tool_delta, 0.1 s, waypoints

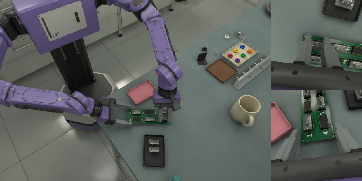R -32 746 359, 86 50 3, 3 0 -100, 69. L 114 725 340, 1 94 -35, -100 0 -2, 23. Camera 767, 0 84 54, 100 0 0

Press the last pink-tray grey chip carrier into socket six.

R499502503500500500496 L495499517500500500477
